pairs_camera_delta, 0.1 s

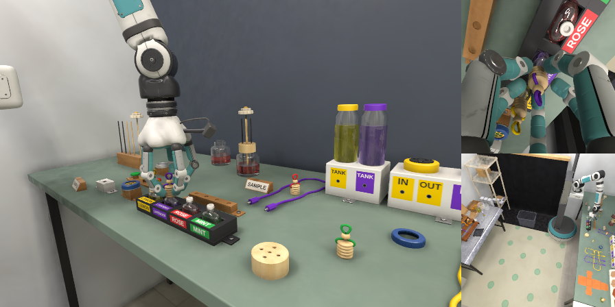R -129 70 558, 5 98 21, -93 12 -34, 31, tips 0 -23 147, 22 -7 147, 14 19 147, -14 19 147, -22 -7 146. Base. Camera 249, -5 -98 -21

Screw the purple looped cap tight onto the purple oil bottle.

position x=+0 y=-7 z=-1 rotation rx=-0.7 ry=-20.4 rz=-4.7 grip=+1 thumb thumb_x=+0 thumb_y=+0 thumb_z=+0 index index_x=+0 index_y=+0 index_z=+0 middle middle_x=+0 middle_y=+0 middle_z=+0 ring ring_x=+0 ring_y=+0 ring_z=+0 little little_x=+0 little_y=+0 little_z=+0 | base forward=+0 left=+0 turn_left=+0.0
